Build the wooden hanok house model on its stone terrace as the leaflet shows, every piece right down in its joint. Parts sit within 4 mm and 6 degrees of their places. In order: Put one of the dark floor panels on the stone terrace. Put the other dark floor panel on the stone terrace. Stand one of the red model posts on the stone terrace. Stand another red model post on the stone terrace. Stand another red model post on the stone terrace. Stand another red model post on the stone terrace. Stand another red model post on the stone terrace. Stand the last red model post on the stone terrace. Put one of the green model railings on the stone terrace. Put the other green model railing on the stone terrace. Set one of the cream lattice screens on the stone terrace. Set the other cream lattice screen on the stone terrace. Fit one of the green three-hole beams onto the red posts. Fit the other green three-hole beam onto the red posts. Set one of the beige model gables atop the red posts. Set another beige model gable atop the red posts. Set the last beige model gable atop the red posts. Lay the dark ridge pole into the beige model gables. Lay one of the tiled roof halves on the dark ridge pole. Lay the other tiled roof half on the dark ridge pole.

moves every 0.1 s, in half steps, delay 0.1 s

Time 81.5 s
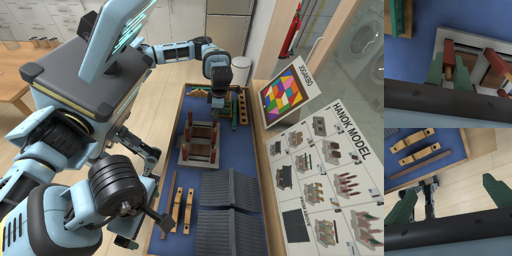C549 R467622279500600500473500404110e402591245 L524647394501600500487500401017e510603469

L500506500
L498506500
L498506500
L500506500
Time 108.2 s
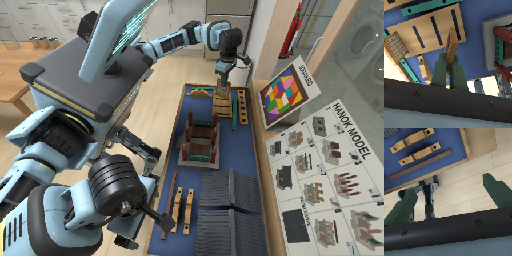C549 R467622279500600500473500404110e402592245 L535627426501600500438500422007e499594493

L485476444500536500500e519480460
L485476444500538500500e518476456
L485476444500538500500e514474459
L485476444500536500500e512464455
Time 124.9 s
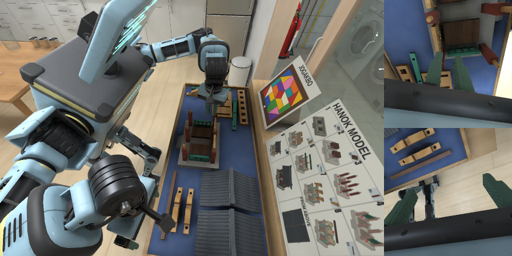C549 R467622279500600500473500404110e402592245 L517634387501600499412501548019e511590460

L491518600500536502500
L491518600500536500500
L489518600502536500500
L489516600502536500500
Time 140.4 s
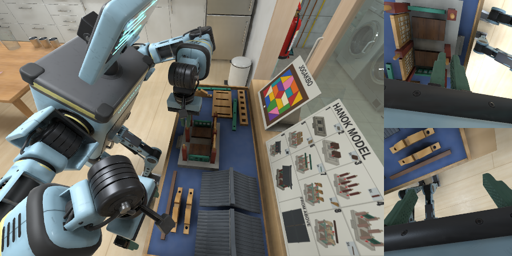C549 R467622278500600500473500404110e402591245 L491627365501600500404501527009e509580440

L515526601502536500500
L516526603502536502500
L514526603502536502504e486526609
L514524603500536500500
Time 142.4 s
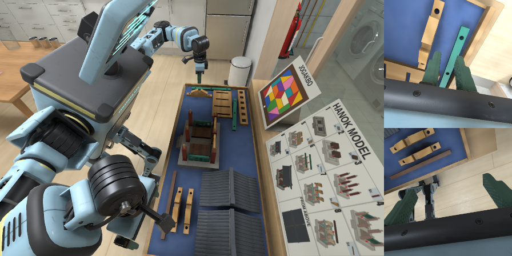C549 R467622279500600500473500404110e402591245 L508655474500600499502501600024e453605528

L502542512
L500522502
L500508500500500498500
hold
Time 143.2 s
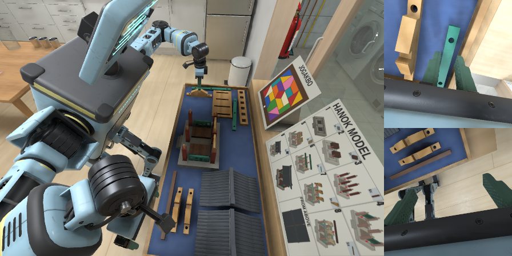C549 R467622279500600500473500404110e402591245 L508666478501600500508500600024e450605529

L496518501
L498520500
L498526500
L498532500498500502500
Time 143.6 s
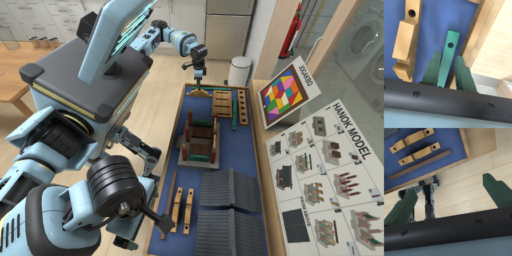C549 R467622278500600500473500404110e402591245 L507667478502600500508500600024e449605529

L498536500498500502476
L498538500
hold
hold
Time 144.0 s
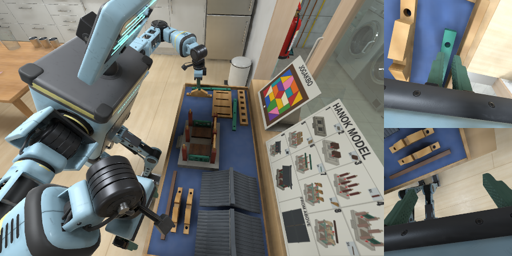C549 R467622278500600500473500404110e402591245 L507667480502600504508496600008e449605529

L494534477
L495518476
L495496476
L495460476e496504503
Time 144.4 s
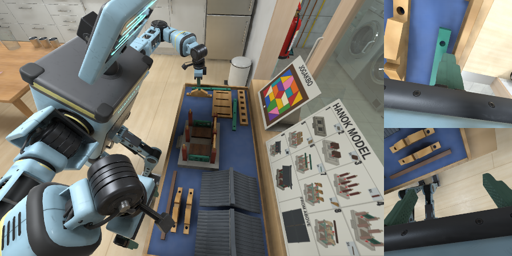C549 R467622279500600500473500404110e402591245 L507667481501600504507496600000e449605529

L500418492e493500503
L500398490496496499500e504496499
L498398478498490500500e523494493
L494416450500482502500
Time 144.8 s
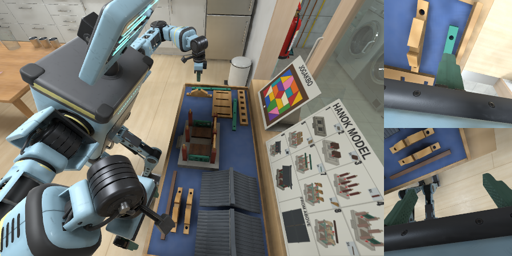C549 R467622278500600500473500404110e402591245 L507653477501600500507500600000e450605529

L491438422500474502500
L487462403500468500500
L484480395500464500500
Re500500500 L483488393500462502500e592484452
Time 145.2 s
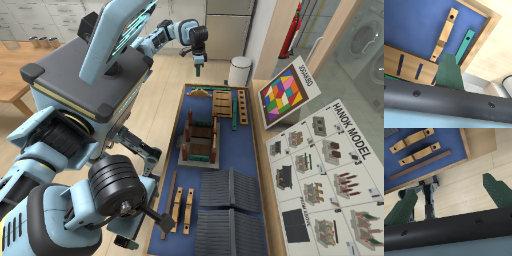C549 R467622278500600500473500404110e402591245 L505639462501600500489500599000e463603525

L485490391498462502500e591480442
L485490393500462500500e592478429
L483492393500462500500e589478422
L485490393500462500500
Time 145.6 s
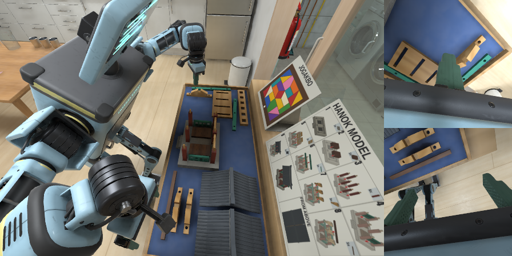C549 R467622279500600500473500404110e402591245 L501636439501600500462500593000e483599512

L485490393498462500500
L485490393498462500500
L485490393498462500500e557470395
Re502506500 L485490393500462500500e549468397
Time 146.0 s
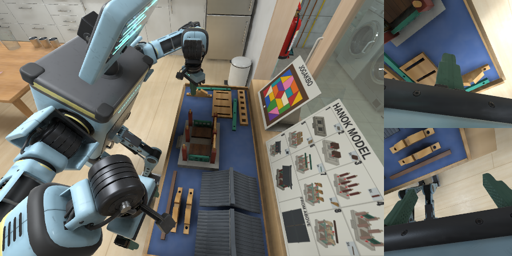C549 R467622279500600500473500404110e402591245 L498634416501600500438500578000e500594492

L485490393500462500500e538468393
L485490393498462500500
L486488395498462498500
L485488393500462498500
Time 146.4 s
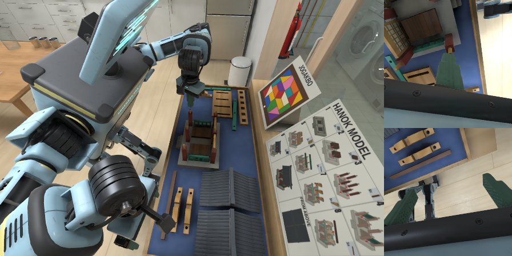C549 R467622278500600500473500404110e402592245 L495632393500600501419500558000e509588468

L485490391500462500500
L485490393498464500500e494474395
L486492395498464500500
L488504405498466498500
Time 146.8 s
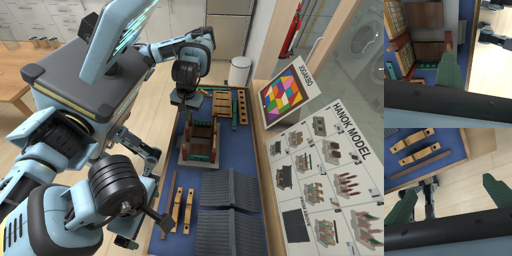C549 R467622278500600500473500404110e402592245 L492630370500600501406500533000e510583444

L490520418498472498500
L494532450498482500500
L498536480
L501522496
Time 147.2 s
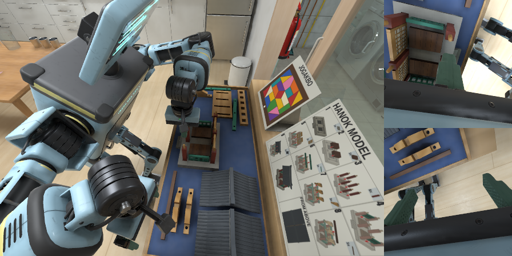C549 R467622278500600500473500404110e402592245 L489633353501600501401501513000e507583427

hold
hold
L503488514500504500500
L510478529500510500500
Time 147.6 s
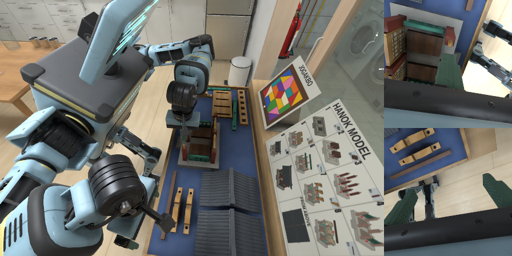C549 R467622279500600500473500404110e402592245 L489636352500600500401500513000e507585427

L517488556500518500500e509490555
L523506579500526500500
L528514594500532500500
L531518598500536500500
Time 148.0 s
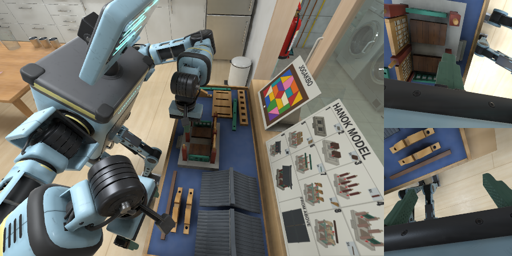C549 R467622278500600500473500404110e402592245 L492634363501600500403501525000e509584438

L531518598500536500500
L529516598502534500500e495520599
L530516600502534500500e487520602
L529516598502534500500e480520598
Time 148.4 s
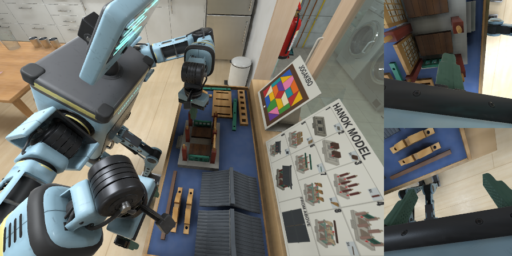C549 R467622279500600500473500404110e402592245 L499637385501600499413501550000e510589461

L529518598502534500500e473520601
L529518598502536502500
L529516598500536502500
L529516598500534500500
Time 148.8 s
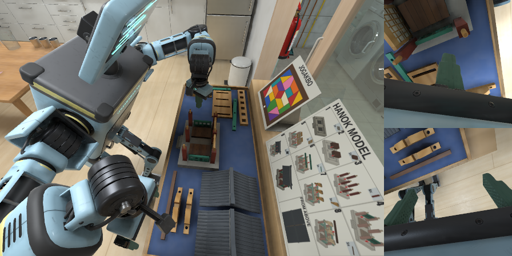C549 R467622279500600500473500404110e402592245 L506641406501600500429500570000e505594483

L529516598500534500500
L529516596502534500500
L529516598502534500500
L531516598500536498500
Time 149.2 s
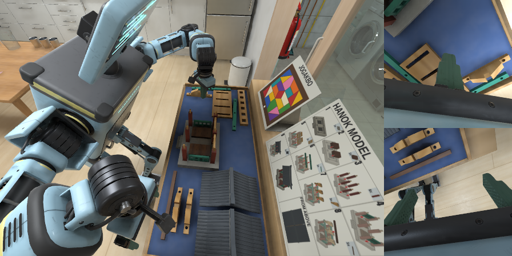C549 R467622279500600500473500404110e402592245 L512645427500600500449500586000e494600501

L531516598500536500500
L529516598502534500500
L529516598502534500500
L529516596500536500500
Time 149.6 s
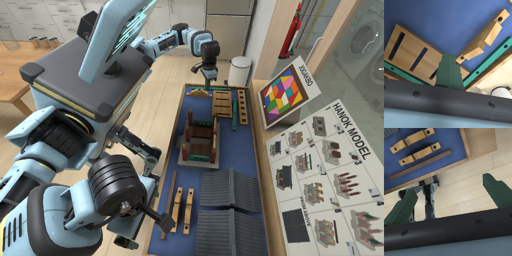C549 R467622279500600500473500404110e402592245 L518648448500600500473500596000e480603515

L529520598500536500500
L528526594500534498500
L525542577500526498500
L517556554502518500500
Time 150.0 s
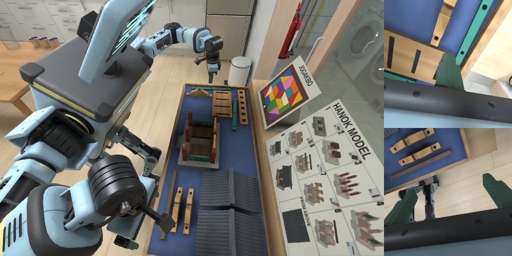C549 R467622279500600500473500404110e402592245 L525653469500600499499501600000e468605522

L509554527502510500500
L504542509
L500522502500502500500
hold
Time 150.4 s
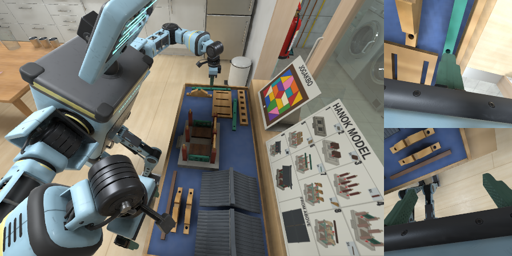C549 R467622279500600500473500404110e402592245 L527663477500600500507500600000e466606523

hold
hold
hold
L500512498
L500524498
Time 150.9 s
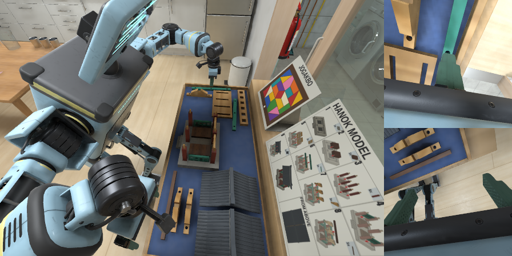C549 R467622279500600500473500404110e402592245 L527664477500600500508500600000e466607523

L500526500
L500518500
L498514500
L500510500
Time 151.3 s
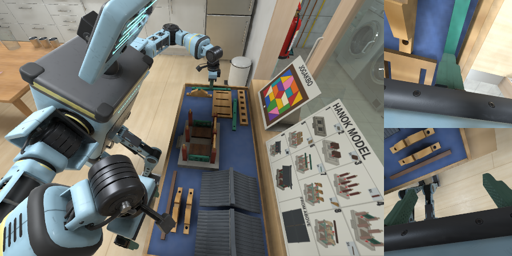C549 R467622279500600500473500404110e402592245 L527669476500600500508500600000e466607523

L500506500
L500506498
L497506493
L493506487
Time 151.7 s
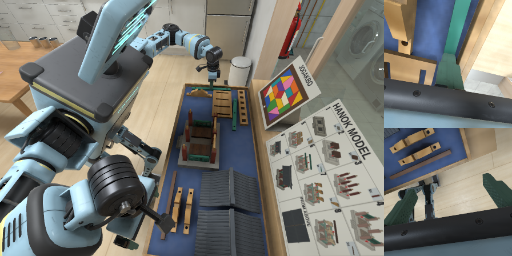C549 R467622279500600500473500404110e402592245 L527669476501600500508500600000e466607523

L493506487
L497504494
L498498498
L498488498
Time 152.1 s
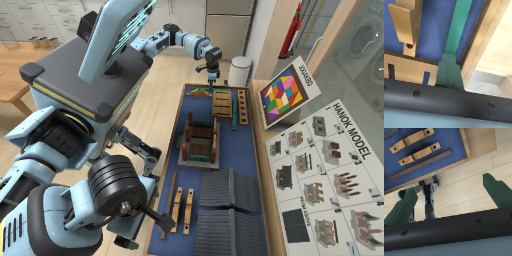C549 R467622279500600500473500404110e402592245 L526669475500600500508500600000e466608523

L496472501
L488464500500500498513
L462468503
L434478507500498500523
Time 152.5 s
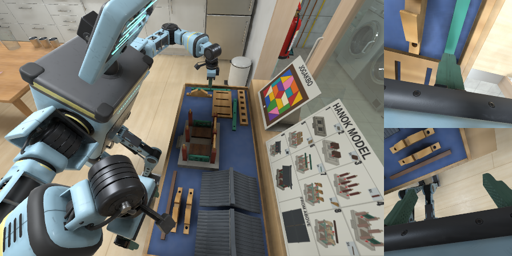C549 R467622278500600500473500404110e402592245 L524664474501600500508500600006e465607524

L424488509
Re500500498 L430498507e443502519
L456510504
L480520502
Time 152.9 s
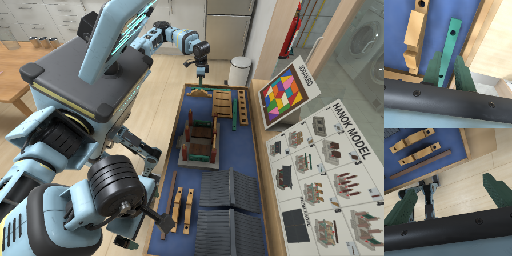C549 R467622279500600500473500404110e402592245 L509662476501600500507500600023e453605528

L492518500
L498506500500500502503
hold
hold
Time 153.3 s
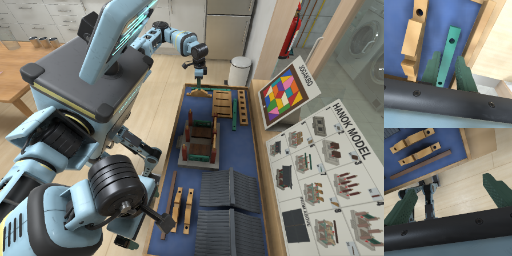C549 R467622279500600500473500404110e402592245 L507665476501600500507500600026e451606529

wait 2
L500502500500502500500
L500506500
L502510500500502500500
L502510502
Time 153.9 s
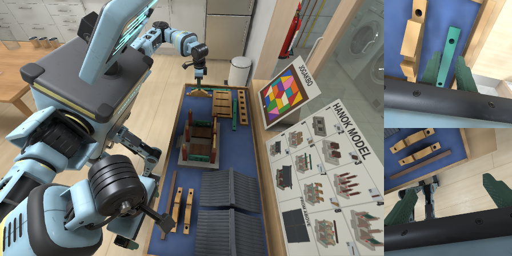C549 R467622279500600500473500404110e402592245 L507665476500600500508500600026e451606529

L500510502500502498500
L500510500
L500510498
L500508500
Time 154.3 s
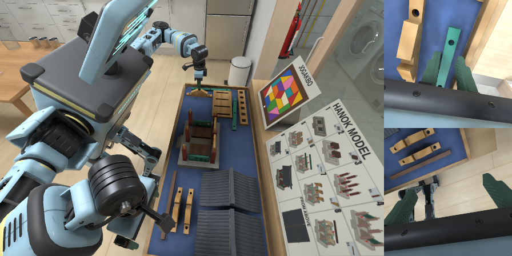C549 R467622279500600500473500404110e402592245 L508668476501600500509500600026e451606529

L500508500
L500510500
L500510500
L500510500
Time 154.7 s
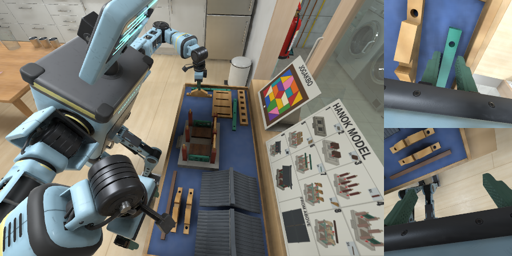C549 R467622279500600500473500404110e402592245 L508670476501600500509500600026e451606529

L500510500
L500510500
L500508500
hold
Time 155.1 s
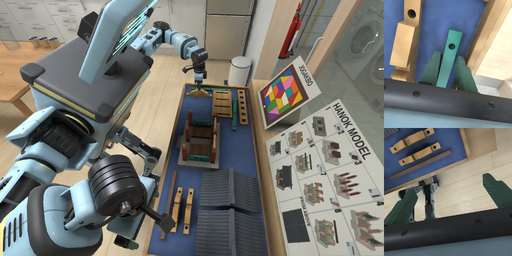C549 R467622279500600500473500404110e402592245 L508672476501600500509500600026e451606529

L500500500
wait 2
L500500500498500502474
L500496500
L500480500
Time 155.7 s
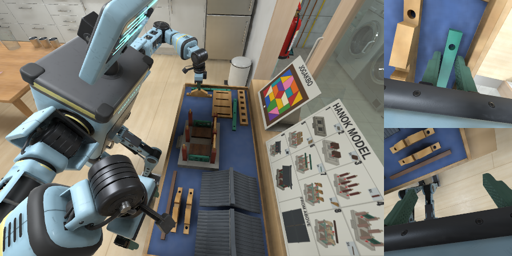C549 R467622279500600500473500404110e402592245 L508672476501600499509501600018e451606529

L500460500
L500434500
L500412498
L500400490500496500500
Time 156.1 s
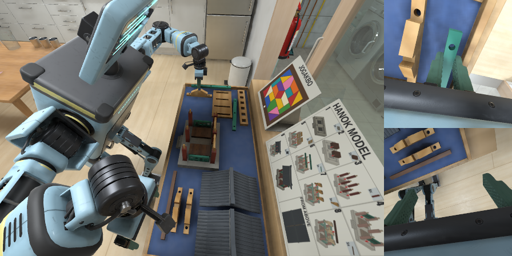C549 R467622279500600500473500404110e402592245 L508664476500600499509501600017e451606529

L497402476500492502500
L494416448500482502500
L489438423502472500500
L485462403502466500500
